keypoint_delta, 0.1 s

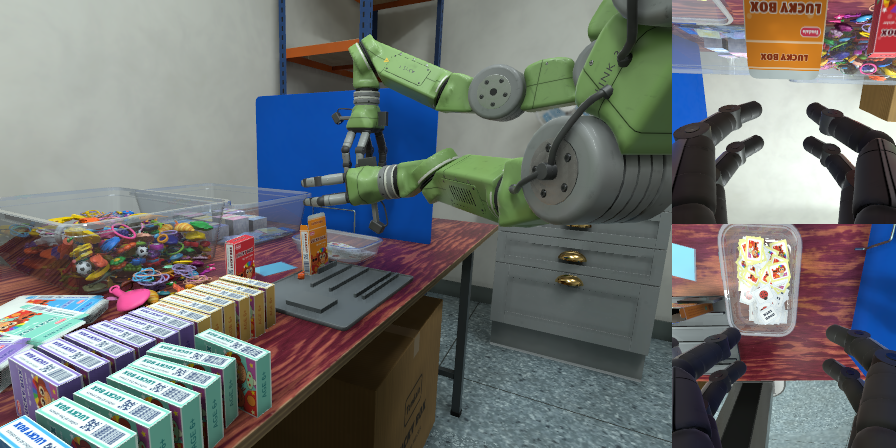R 68 69 963, 0 100 0, 52 1 85, 78, tips 18 -47 147, 18 47 147, -18 47 147, -18 -47 146. L -36 98 802, -83 17 53, -54 0 -84, 40, tips 18 28 147, 18 -28 146, -18 -28 146, -18 28 146. Base. Camera 269, 0 20 98, 100 -1 0

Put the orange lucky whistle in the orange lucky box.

R500500500497500496502500504t500500500i500500500m500500500r500500500 L501497500500500500500501500i500500500m500500500r500500500 B500500500
